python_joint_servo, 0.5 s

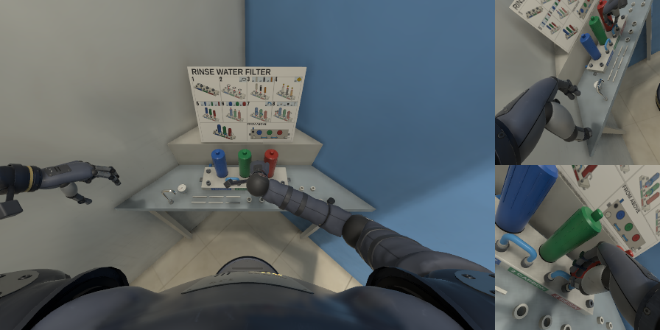R joints 28 18 -65 102 -12 -83 63, 502 -43 107, 17 -14 -98, 99 2 17, 5, tips 16 37 125, 24 58 125, 7 56 125, -10 40 66, -21 39 60. L joints 29 116 -61 119 139 -28 -63, 347 443 282, 1 0 -100, -79 62 0, 68, tips 15 -5 124, 24 -89 126, 6 -88 125, -10 -40 66, -22 -39 60. Torso joints 886. Base. Head 0 55. Camera 122 0 737, 57 0 -82, 0 -100 0
right.servo_j([0.497, 0.317, -1.132, 1.774, -0.204, -1.449, 1.092])
right.gripper.move(0.005)
right.move_thumb(0.016, 0.037, 0.125)
right.move_index(0.024, 0.058, 0.125)
right.move_middle(0.007, 0.056, 0.125)
right.move_ring(-0.010, 0.040, 0.066)
right.move_little(-0.021, 0.039, 0.060)
left.servo_j([0.514, 2.018, -1.061, 2.070, 2.427, -0.492, -1.103])
left.gripper.move(0.068)
left.move_thumb(0.015, -0.005, 0.124)
left.move_index(0.024, -0.089, 0.126)
left.move_middle(0.006, -0.088, 0.125)
left.move_ring(-0.010, -0.040, 0.066)
left.move_little(-0.022, -0.039, 0.060)
torso.move(0.886)
base.move(0.000, 0.000, 0.000)
head.move(-0.001, 0.960)

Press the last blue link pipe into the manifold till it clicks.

right.servo_j([0.492, 0.315, -1.134, 1.760, -0.210, -1.436, 1.098])
right.gripper.move(0.000)
right.move_thumb(0.016, 0.049, 0.122)
right.move_index(0.023, 0.050, 0.125)
right.move_middle(0.006, 0.048, 0.124)
right.move_ring(-0.010, 0.040, 0.064)
right.move_little(-0.021, 0.039, 0.058)
left.move_index(0.024, -0.088, 0.126)
left.move_middle(0.006, -0.089, 0.125)
left.move_ring(-0.010, -0.040, 0.065)
left.move_little(-0.021, -0.039, 0.059)
